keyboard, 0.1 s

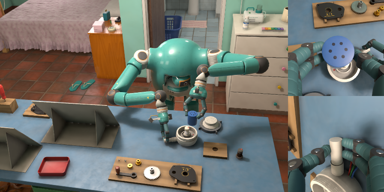R 56 1126 1203, 10 80 -60, -13 61 79, 15, tips 0 -16 144, 12 16 145, -12 17 145. L 195 968 1204, -29 72 -63, -91 -1 40, 43, tips 0 34 145, 12 -26 146, -12 -26 146. Base. Camera 1155, -4 57 82, 100 6 0

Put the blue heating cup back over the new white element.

R> x15 L> a9 f9 w4 e1 x15
